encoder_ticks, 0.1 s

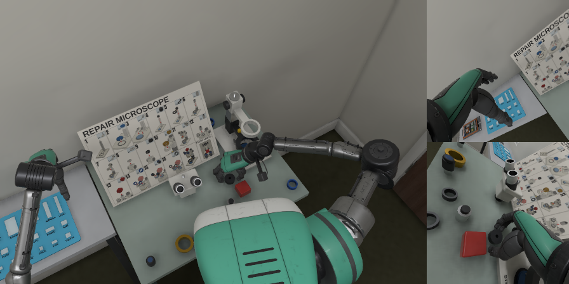R joints 111 71 -116 116 102 -39 -28, 467 -190 19, 0 0 -100, 45 89 -1, 45, tips 15 17 124, 24 77 125, 6 77 125, -10 41 66, -21 39 60. L joints 103 61 -52 101 75 -98 33, 540 296 341, 0 0 -100, -100 0 0, 96, tips 15 12 123, 21 -106 124, 4 -106 125, -13 -107 122, -28 -104 102. Torso joints 178. Base. Camera -44 184 1229, 47 -27 -84, -48 -88 2
3314,2855,723,3365,3210,1608,1726,45,15,17,124,24,77,125,6,77,125,-10,41,66,-21,39,60,3225,2745,1454,3200,2902,928,2427,96,15,12,123,21,-106,124,4,-106,125,-13,-107,122,-28,-104,102,178,0,0,2048

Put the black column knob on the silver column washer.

3313,2854,723,3365,3209,1609,1726,42,15,20,124,24,74,125,6,75,125,-10,41,66,-21,38,60,3225,2746,1454,3200,2902,928,2427,96,15,12,123,21,-106,124,4,-106,125,-13,-107,122,-28,-104,102,177,0,0,2048
